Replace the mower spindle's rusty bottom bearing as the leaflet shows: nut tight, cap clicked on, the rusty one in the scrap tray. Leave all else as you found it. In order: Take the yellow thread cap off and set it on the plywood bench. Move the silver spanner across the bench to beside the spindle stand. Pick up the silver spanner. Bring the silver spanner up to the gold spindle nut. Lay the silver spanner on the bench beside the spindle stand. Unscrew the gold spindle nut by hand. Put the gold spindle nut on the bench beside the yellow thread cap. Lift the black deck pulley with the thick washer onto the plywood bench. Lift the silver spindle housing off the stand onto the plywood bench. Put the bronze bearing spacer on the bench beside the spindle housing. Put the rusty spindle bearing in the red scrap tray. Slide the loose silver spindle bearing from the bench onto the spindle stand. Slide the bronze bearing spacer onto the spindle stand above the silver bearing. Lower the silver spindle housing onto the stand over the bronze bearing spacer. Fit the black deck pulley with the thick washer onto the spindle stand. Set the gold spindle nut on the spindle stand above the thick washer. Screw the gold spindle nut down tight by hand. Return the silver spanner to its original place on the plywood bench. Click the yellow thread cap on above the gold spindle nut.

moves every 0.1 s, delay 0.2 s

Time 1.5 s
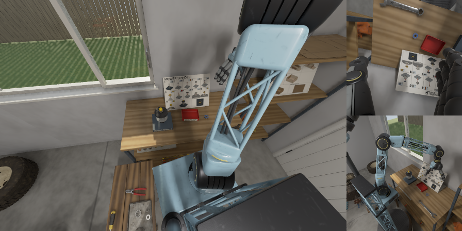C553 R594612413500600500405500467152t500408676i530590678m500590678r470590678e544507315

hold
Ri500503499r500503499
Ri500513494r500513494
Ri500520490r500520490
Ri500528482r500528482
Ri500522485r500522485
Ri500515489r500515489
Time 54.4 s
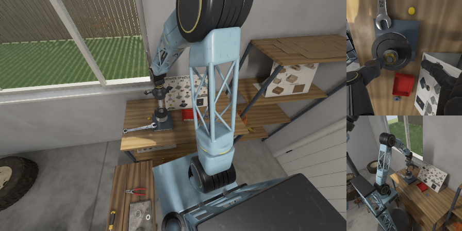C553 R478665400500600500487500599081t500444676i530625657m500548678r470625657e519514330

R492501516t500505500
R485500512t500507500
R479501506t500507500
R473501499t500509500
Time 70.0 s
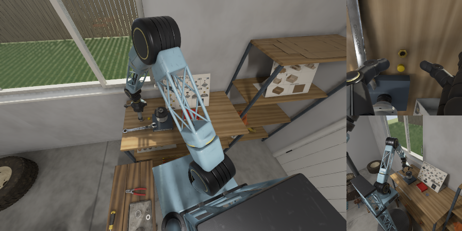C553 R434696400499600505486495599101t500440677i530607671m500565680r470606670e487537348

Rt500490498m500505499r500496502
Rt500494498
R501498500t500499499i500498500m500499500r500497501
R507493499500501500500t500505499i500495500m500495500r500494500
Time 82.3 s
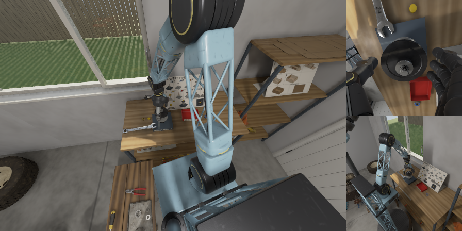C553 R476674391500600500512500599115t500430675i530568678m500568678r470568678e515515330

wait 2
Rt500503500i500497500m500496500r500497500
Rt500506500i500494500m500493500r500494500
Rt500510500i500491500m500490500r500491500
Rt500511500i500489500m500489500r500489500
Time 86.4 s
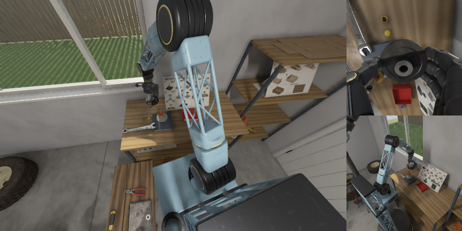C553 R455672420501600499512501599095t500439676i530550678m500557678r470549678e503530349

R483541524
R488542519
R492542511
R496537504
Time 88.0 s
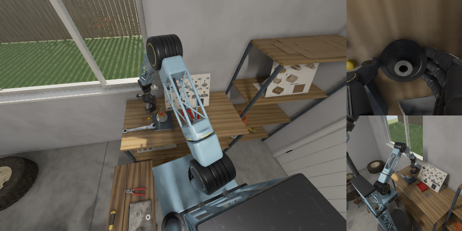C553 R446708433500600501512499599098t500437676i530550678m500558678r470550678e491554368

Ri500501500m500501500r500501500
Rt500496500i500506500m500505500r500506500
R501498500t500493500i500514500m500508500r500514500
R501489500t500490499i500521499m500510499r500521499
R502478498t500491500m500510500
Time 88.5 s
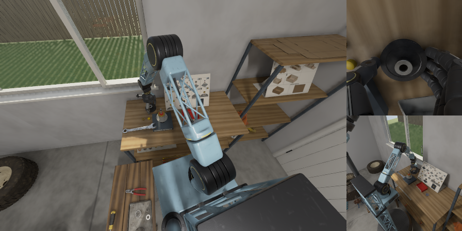C553 R446708432500600500512500599103t500435676i530554678m500561678r470553678e491554368

R507469489t500495500i500508500m500506500r500508500
R515465480t500499500i500501500m500502500
R521463472t500501500m500499500
R523464469t500501500r500499500
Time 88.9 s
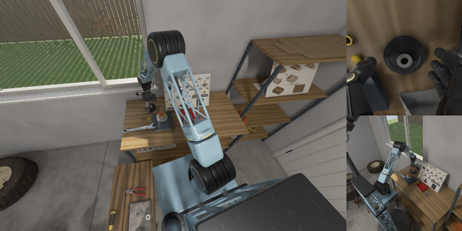C553 R448699430500600500512500599123t500426676i530572678m500572678r470572678e495544361

R523465467
R524465467
R525464468
R525465468
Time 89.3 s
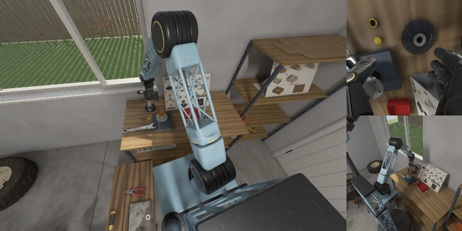C553 R457684417500600501512499599120t500427676i530571678m500571678r470571678e504529348

R524465468
R524465468
R524466468
R522469470
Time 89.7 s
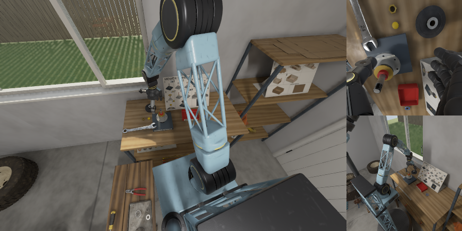C553 R467669404500600501512499599120t500427676i530571678m500571678r470571678e513516332

R517475476
R512482484
R507491492
hold
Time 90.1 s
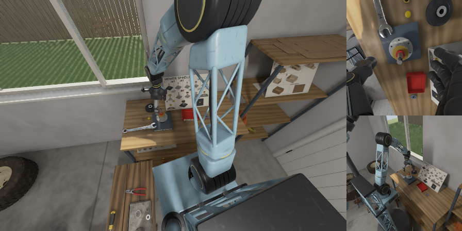C553 R475658393499600501512499599120t500427676i530571678m500571678r470571678e519510321

R500500500
hold
Rt500501500i500497500m500499500r500498500
R500505500t500505500i500494500m500495500r500495500
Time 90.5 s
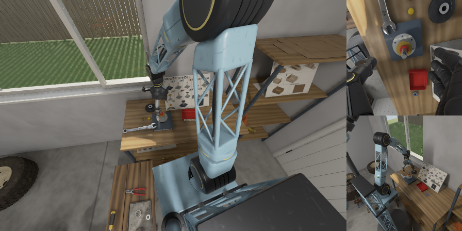C553 R476656391500600500512500599120t500427676i530571678m500571678r470571678e520509317

R500511500t500508500i500491500m500492500r500491500
R499518500t500511500i500489500m500489500r500489500
R499522500t500509500i500489500m500489500r500489500
R500525500t500507500i500488500m500488500r500489500
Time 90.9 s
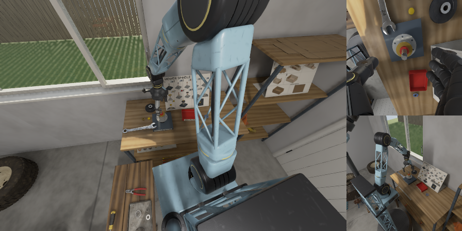C553 R476660391500600500512500599107t500434676i530562678m500564678r470562678e519510320

R501524500500500499500t500506500i500494500m500489500r500489500e495508518
R501523500t500506500i500494500m500495500r500495500
R500522500500500500500t500508500i500496500m500495500r500496500
R500522500t500503500i500499500m500499500r500499500
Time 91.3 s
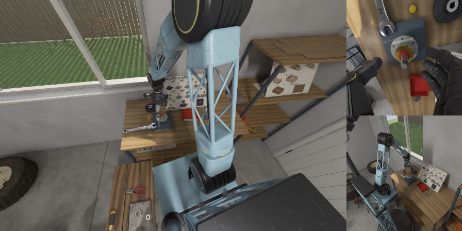C553 R476670391501600500512500599087t500441676i530552678m500551678r470550678e516514327

R500521500t500505500i500496500m500494500r500494500
R500521500t500501500i500498500m500499500r500499500
R500519500t500504500
R500516499t500507500i500496500m500497500r500498500
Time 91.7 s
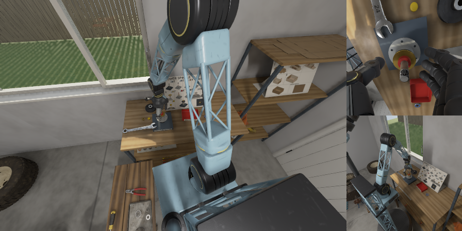C553 R476679391501600499512500599078t500446676i530549678m500548678r470547678e513517334

R500511499t500516498i500492499m500492499r500492499
R501509499t500501500i500501500m500501500r500501500
R500507500
R500504500t500494501i500505501
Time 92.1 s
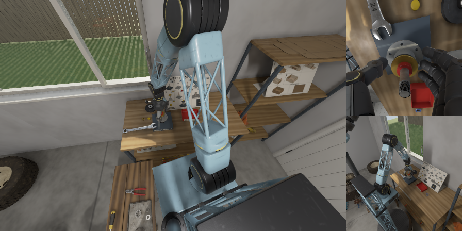C553 R476684391501600500512500599066t500455675i530544677m500544678r470544678e512519337

R500501500
hold
hold
Rt500502500i500498500m500498500r500498500
Rt500505500i500495500m500495500r500495500
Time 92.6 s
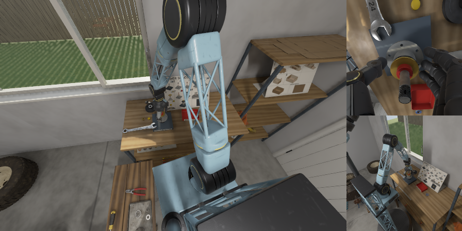C553 R476686391501600500512500599075t500450676i530549678m500548678r470548678e511520338

Rt500509500i500491500m500491500r500491500
Rt500511500i500489500m500489500r500489500
Rt500512500i500488500m500488500r500488500
Rt500512500i500488500m500488500r500488500
Rt500513500i500488500m500488500r500488500
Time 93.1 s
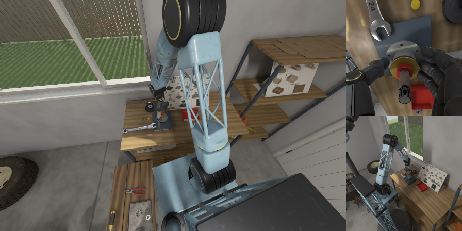C553 R476686391501600500512500599058t500458676i530540678m500539678r470539678e511520338

Rt500500499i500488500m500501500r500488500
Rt500499499i500488500r500488500
Ri500488500r500489500
Rt500510498i500499499m500493499r500500499
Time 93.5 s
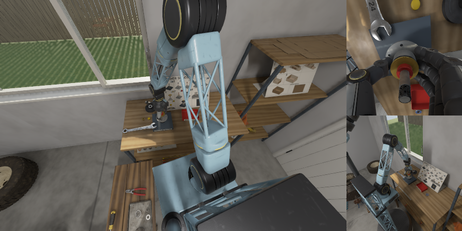C553 R476686391501600500512500599048t500464677i530527678m500536679r470527678e511520338

Rt500517496i500500498m500490498r500499498
hold
Rt500515496i500499499m500489498r500496498
Rm500487497r500495498
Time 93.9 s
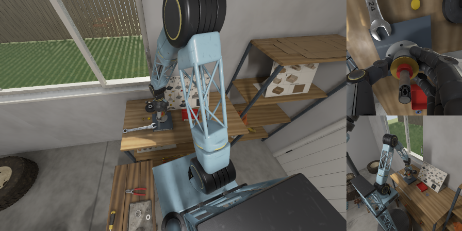C553 R476686391501600500512500599047t500465676i530520677m500536679r470522678e511520338

R500499501t500514496i500498499
R500498501
R500495500t500516496i500498499m500486497
R500492500t500518495i500497499m500485497r500495498
R500483501t500519494i500496499m500484496r500494498
R500475501
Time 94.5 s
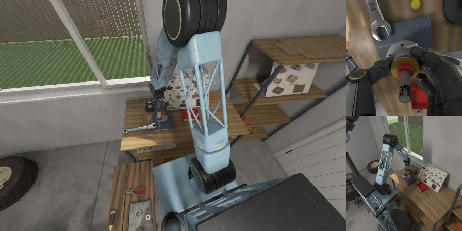C553 R477685391501600500512500599047t500467676i530520676m500537679r470521677e511520337

R500467501m500483496
R500464501t500519494i500497499
R500463501
R500463501
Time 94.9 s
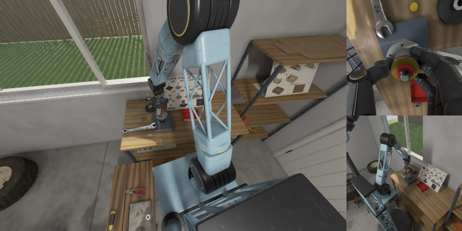C553 R476675391501600500512500599046t500467676i530519676m500537679r470521677e514516332

R500463501
R500462500
R500462500
R498464501
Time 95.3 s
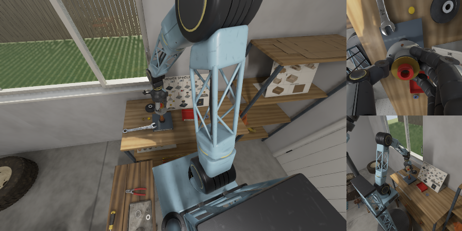C553 R476660391501600500512500599046t500467676i530519676m500537679r470521677e519511322

R489469505
R479479509
R468501514
R464523516
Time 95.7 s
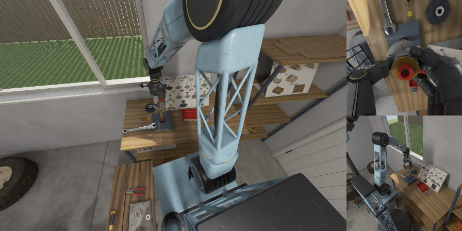C553 R473647393500600500512500599046t500467676i530519676m500537679r470521677e521508314

R462536516
R462537516
R462537515
R462537516r500495499
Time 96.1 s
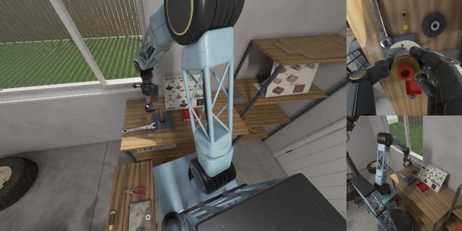C553 R457658400501600499512501599046t500467676i530519676m500537679r470521677e510516329

R462537516
R462536515
R463537516
R462537516
